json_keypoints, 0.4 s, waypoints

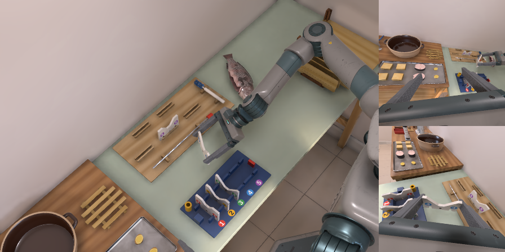R 624 -13 150, 47 58 -66, 78 -63 1, 109. L 456 444 311, 71 -37 -60, -19 -92 35, 128. Base. Camera 158 713 1619, 32 -45 -84, -84 -54 -3
{"right": {"points": [567.2, -82.8, 230.0, 573.9, 27.0, 149.7, 674.3, -53.5, 151.2]}, "left": {"points": [370.9, 489.2, 382.2, 442.1, 376.4, 336.4, 470.4, 512.3, 285.0]}, "base": [0.0, 0.0, 0.000]}

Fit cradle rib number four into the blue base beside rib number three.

{"right": {"points": [463.2, -100.0, 216.2, 421.4, -1.2, 136.1, 538.3, -22.2, 137.3]}, "left": {"points": [370.9, 489.0, 382.4, 442.1, 376.3, 336.5, 470.3, 512.2, 285.3]}}
